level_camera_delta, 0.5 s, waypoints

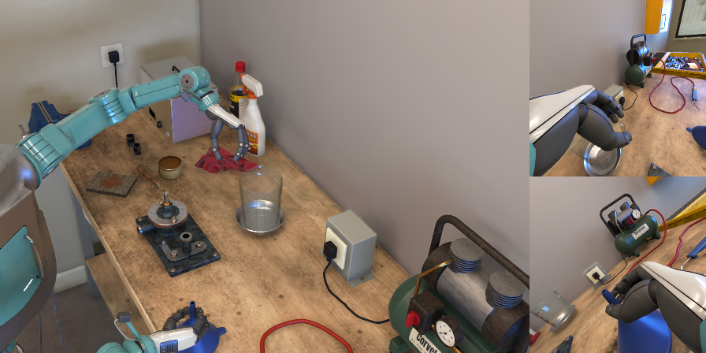R -139 1166 1024, 24 19 95, 97 0 -24, 12, tips 15 32 124, 21 59 125, 4 60 125. L -74 984 1399, -4 82 -57, -99 3 12, 29, tips 15 -25 124, 22 -69 125, 4 -69 125. Camera 1269, 1 60 80, 100 -2 0

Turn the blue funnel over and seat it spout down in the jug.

R501475501509497508488t501515495i499490496m500494498 L488486475487500514501t500501500i500500500m500500500
